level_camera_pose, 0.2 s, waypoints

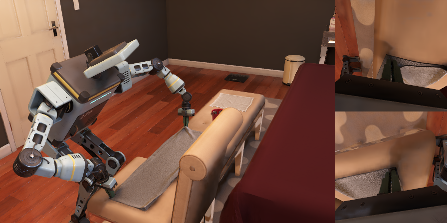R -323 1050 1285, 20 96 19, -86 8 50, 4. L 92 1049 2015, -5 96 -27, 87 -9 -48, 4. Camera 1546, -2 42 91, 100 4 0
R419763571520596519414508550004 L523762754495596473587491452004

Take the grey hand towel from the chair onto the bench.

R419763571520596519414508550032 L523762755496596473587491453032
